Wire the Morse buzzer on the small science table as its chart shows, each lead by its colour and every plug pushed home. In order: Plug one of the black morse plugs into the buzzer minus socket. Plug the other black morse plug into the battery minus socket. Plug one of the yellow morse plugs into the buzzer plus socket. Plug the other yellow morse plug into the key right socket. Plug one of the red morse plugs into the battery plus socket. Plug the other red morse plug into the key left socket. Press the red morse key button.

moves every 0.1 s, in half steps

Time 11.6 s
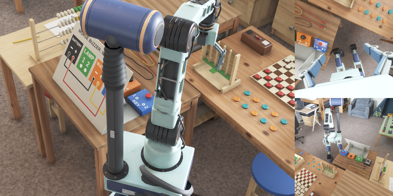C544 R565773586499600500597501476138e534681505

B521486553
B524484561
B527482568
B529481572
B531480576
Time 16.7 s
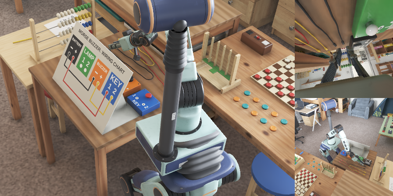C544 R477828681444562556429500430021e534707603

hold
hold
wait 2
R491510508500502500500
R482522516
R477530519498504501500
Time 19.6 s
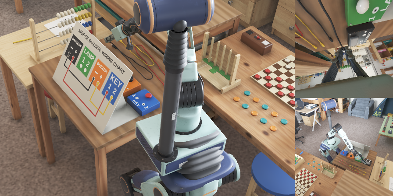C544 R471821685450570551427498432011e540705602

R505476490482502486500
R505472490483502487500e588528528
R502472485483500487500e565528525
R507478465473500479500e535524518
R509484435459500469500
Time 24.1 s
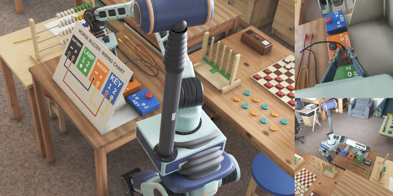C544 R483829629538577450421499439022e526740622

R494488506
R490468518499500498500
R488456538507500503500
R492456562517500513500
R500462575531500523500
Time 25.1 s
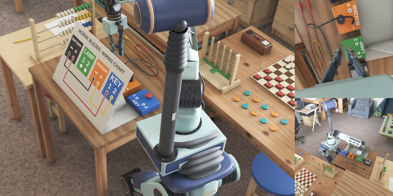C544 R483818655505600494421500439022e547716613

R513498563550500539500
R514498560549500538500
R512500556546500535500
R511504552542500533500
R508504547537500529500
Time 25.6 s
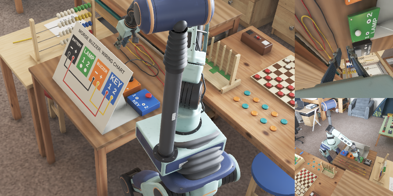C544 R486818672472589537421500439022e559703600

R504514528525500522500
R502514515515498512500
R501500513510500508500
R501494513510500508500e411488471
R501496513510500508500e425496478
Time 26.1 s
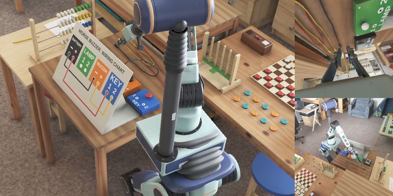C544 R487819677460577549421499439022e539697592

R502500515511502507500e447504491
R502504515510502505500e464508499
R502504515510502505500
R502502515509500506500
R504504514510500508500
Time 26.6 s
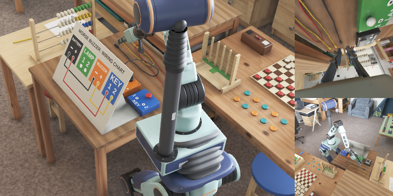C544 R487820681456570556421499439022e530699591

R500514523511500507500
R493530538514500508500
R492536540511500507500
R493530526
R495518510
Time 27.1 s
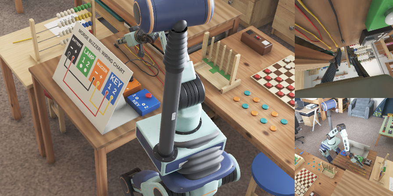C544 R486826688452562562421500439022e524708600

R495508503
hold
R500500500
hold
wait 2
R494510509
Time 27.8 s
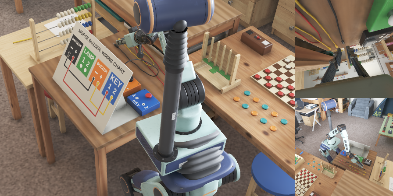C544 R486828689452561563421500439022e523709600

R487520517
R481530522
R482532521
R486532516
R492528510
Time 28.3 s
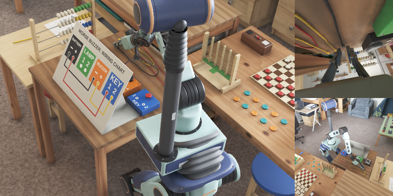C544 R482836694452562562421500439022e520716606

R496520505
R498514504
hold
hold
R502504499498500501478
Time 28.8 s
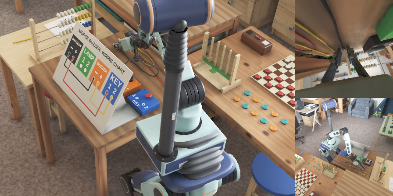C544 R481838695452561563421500439022e518718607

hold
hold
hold
R499502498
hold
hold
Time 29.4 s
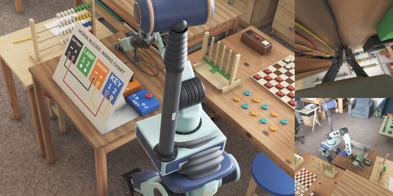C544 R481838695452561562421500439011e519719607

hold
R500478500500500500500
R500452500501498497500
R498432501511484484500
R494430499520466468500
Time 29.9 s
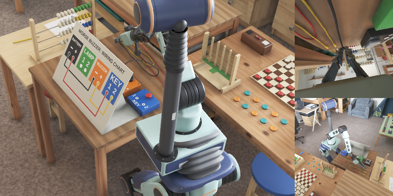C544 R481828695451562561427510433011e521713603

R488440496529452456500
R488454496534444448500
R481466493537442446500
R479470489538440448500
R475474487536438449500
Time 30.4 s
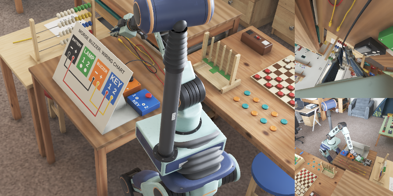C544 R476816692451566556487558420011e518705594

R473480486535438450500
R470484486535440450500
R466490483538436451500
R466494483537436453500
R467498485535436454500
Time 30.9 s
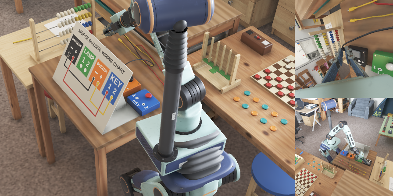C544 R468813688451571551557570457011e513704589

R464500485537434453500
R467502485537434453500
R467500485538432455500
R467500485535432457500
R468502487536432459500e479508492
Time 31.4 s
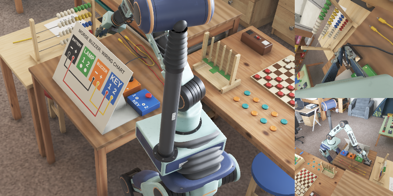C544 R459813684451575544587541527011e508705586

R467504485536428459500
R467504485535432462500
R465504486533438465500
R462514484525452475500
R459522483515468483500
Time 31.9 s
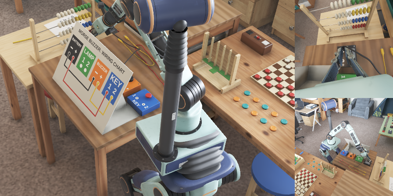C544 R449816680451578539564502577011e503708585

R469526489509484492500
R487522494
R498514497
hold
hold
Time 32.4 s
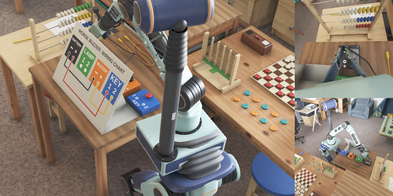C544 R446820679451578539561498579011e502710586

hold
hold
hold
hold
hold
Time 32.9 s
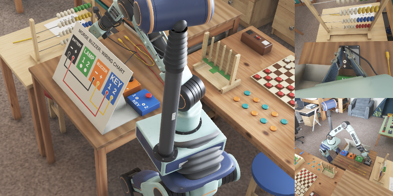C544 R446820679451578539561498579011e502710586

R499512503499500498500
R498524504498498497500
R498524504e485518507
R500516500
R500514500
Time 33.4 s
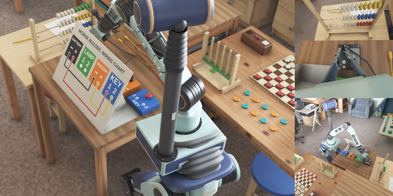C544 R446824679452579538560498580011e499713587

R500516500
R500522500
R502530499
R502534499
R503534498
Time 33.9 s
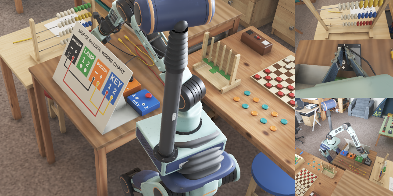C544 R445827679451578539560498580011e500714590

R503532498
hold
R502516499
R502508499
R502506499
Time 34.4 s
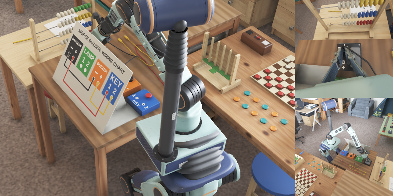C544 R445828679452579538560498580011e500715590

hold
hold
R502506499499502498511
hold
R500502500499500498500
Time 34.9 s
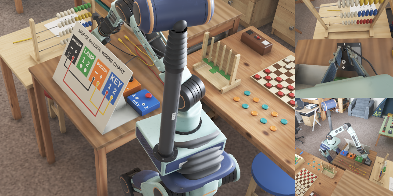C544 R445829679452579538561498579021e499715590

hold
R506488499
R512466493501498502500
R524442485497508507500
R536428478488526515500
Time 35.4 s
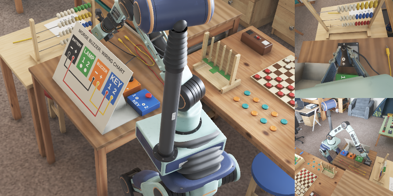C544 R449820677452578539564502576022e502710587

R539432480477546524500
R541448491468562532500
R542464500463570539500e524474478
R544474506463570542500
R547480511463570542500
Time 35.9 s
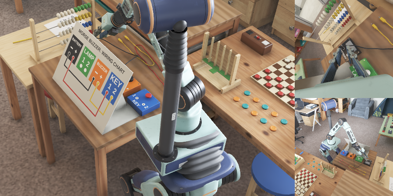C544 R461808676451575545587544522022e511700579

R548488517461570543500
R549494521462570545500
R550498523462568545500
R549500521462566545500
R548498524463566547500
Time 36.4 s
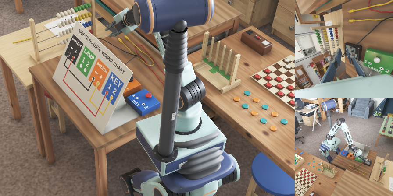C544 R474807682451571550552570452022e517698582

R549498526462566549500
R549500526462564549500
R550504528462564549500
R547508530462564549500
R542518533462564552500
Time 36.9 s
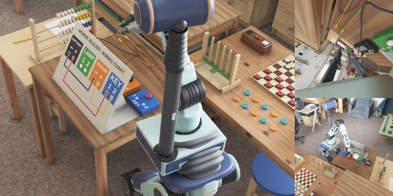C544 R487808689451567556479553418022e524698587

R536528534463562554500
R525538532465560553500e503528543
R512546530465558553500e499534543
R497552530471546544500
R492560529480532532500
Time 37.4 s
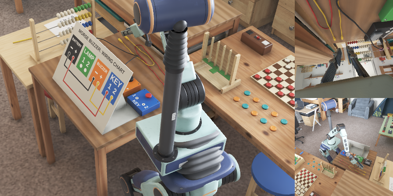C544 R491820698450562560426505433022e525707599

R488554522489518516500
R488540515
R494520509
R497508502
hold
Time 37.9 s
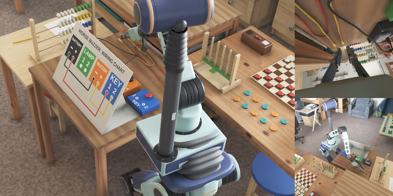C544 R489827701451562561422500437022e523714605

R500500500
hold
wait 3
R494510509501502502500
R487520517501506502500
R482532521500508500500
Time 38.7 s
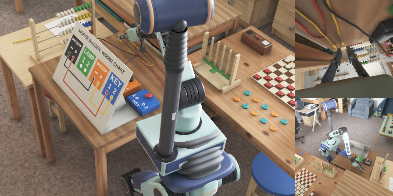C544 R487830703452561563421500439022e521716606

R482532521500508500500
R487532517500506500500
R492528510
R496522505
R499514503
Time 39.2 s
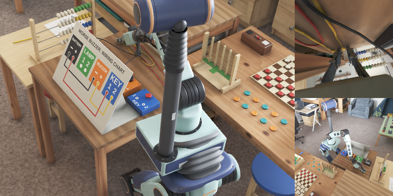C544 R485838706454561564419500442022e517723610

hold
R500504500
hold
R500504500500500500490
R500504500500500500490
R500504500500500500490
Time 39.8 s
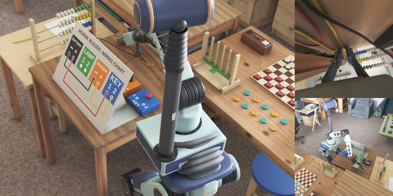C544 R485838707454561565419500442012e516724610

R499504498500500500483
hold
hold
hold
hold
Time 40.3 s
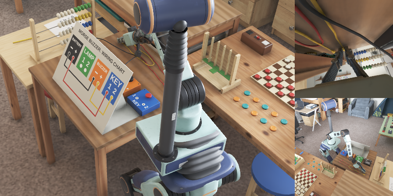C544 R485838706454561565418500442010e516724610

hold
R500502500
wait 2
R500478500
R500452500502500499500
R498418501506492494500
R499402498508480486500
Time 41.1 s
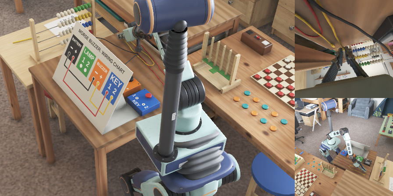C544 R485831706454561565419501442010e518717606

R501396497514462470500
R500400493524446455500
R500416477528438450500
R503432460529434451500
R506452442530430453500
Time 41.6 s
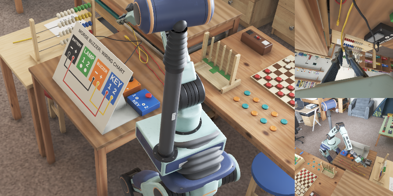C544 R485804702449566555464542416010e526702595

R508472429531428455500e511466458
R508488422531428459500e512470462
R508498419532428461500
R511502420533426463500
R511504420533426465500
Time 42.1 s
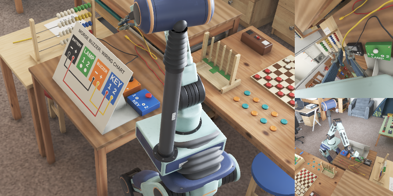C544 R487800683445572543532565431010e531694584

R511504420534424467500
R510502418533424470500
R510502418535422473500
R511504420536422475500
R511504423536422478500
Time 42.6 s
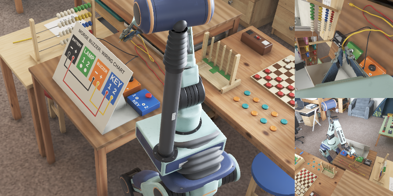C544 R490800662441576528578562495010e537689576

R510502421535422480500
R512502422537420484500
R511502423536420487500
R509502424536422489500
R511502423537420491500
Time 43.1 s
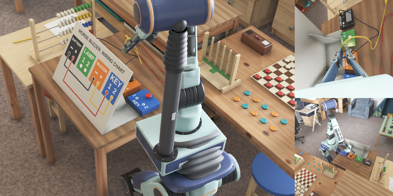C544 R494801639440579510558535574010e543685568

R512506424537420496500
R509514428537422498500
R509536431533428500500
R507560436529436501500
R504570457520458502500
